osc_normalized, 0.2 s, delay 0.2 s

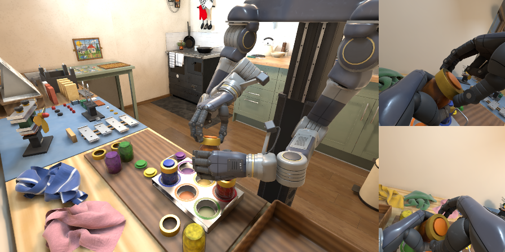R 435 26 236, 34 29 -90, 94 -21 28, 56, tips 15 10 125, 24 81 126, 6 81 125, -10 43 56, -22 41 51. L 452 9 175, 5 -92 -38, -95 7 -31, 17, tips 15 -28 122, 21 -63 124, 4 -57 122, -13 -60 120, -28 -63 109. Base. Camera 757 375 524, -52 -72 -47, -81 59 0

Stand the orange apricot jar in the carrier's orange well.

[0.005, 0.004, -0.001, -0.139, -0.117, 0.389, -0.38, 0.000, 0.018, 0.002, 0.001, -0.008, 0.000, 0.000, 0.000, 0.000, 0.000, -0.001, 0.010, 0.000, -0.001, 0.007, 0.000, 0.000, 0.000, 0.000, 0.000, 0.000, 0.97, 0.000, 0.000, 0.000, 0.000, 0.000, 0.000, 0.000, 0.000, 0.000, 0.000, 0.000, 0.000, 0.000, 0.000, 0.000, 0.000, 0.000, 0.000]
